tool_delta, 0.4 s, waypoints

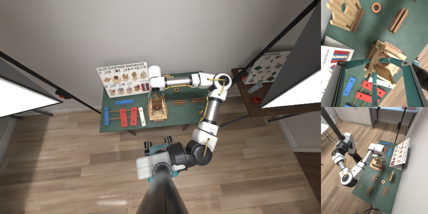R -38 820 422, -1 100 5, 10 5 -99, 35, tips 0 -22 199, 21 12 199, -21 12 199. Base. Camera 995, 0 93 36, 100 0 0

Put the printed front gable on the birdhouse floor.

R531441448498500501510t500493500i504502500m496502500
